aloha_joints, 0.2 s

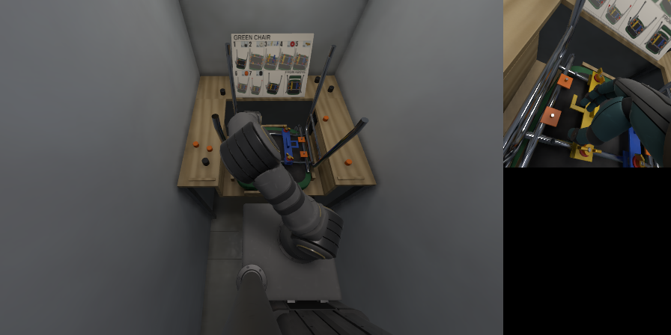R joints -64 42 -48 108 41 25 18, 485 175 193, -18 21 -96, 91 -33 -24, 39, tips 13 14 104, 20 65 105, 5 65 105. Torso joints 501. Base. Head 0 62. Camera 3 159 834, 47 0 -88, 0 -100 0
[-1.110, 0.727, -0.832, 1.887, 0.720, 0.439, 0.307, 0.48, 0.013, 0.014, 0.104, 0.020, 0.065, 0.105, 0.005, 0.065, 0.105, 0.501, 0.000, 0.000, 0.000, -0.002, 1.082]

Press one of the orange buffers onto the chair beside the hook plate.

[-0.919, 0.650, -0.633, 1.834, 0.757, 0.373, 0.006, 0.48, 0.012, 0.014, 0.104, 0.020, 0.065, 0.105, 0.005, 0.065, 0.105, 0.501, 0.000, 0.000, 0.000, -0.002, 1.082]
